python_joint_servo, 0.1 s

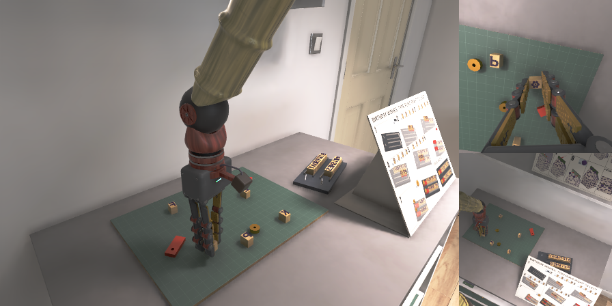R joints -2 29 31 85 0 34 -1, 628 25 49, 0 0 -100, -6 100 0, 23. Torso joints 244. Base. Camera 307 345 445, 59 -70 -40, -77 -64 -1
arm.servo_j([-0.042, 0.506, 0.541, 1.490, -0.005, 0.599, -0.017])
arm.gripper.move(0.023)
torso.move(0.244)
base.move(0.000, 0.000, 0.000)

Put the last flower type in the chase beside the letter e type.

arm.servo_j([-0.027, 0.470, 0.531, 1.507, -0.007, 0.624, -0.004])
arm.gripper.move(0.020)
